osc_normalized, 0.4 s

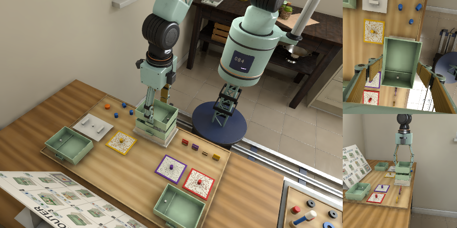R 790 -208 158, 0 0 -100, -100 1 0, 104. Base. Camera 1316 78 784, -63 -26 -73, -47 88 9

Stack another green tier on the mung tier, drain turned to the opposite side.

[0.006, -0.001, -0.042, 0.000, 0.000, 0.000, -0.10, 0.000, 0.000, 0.000]
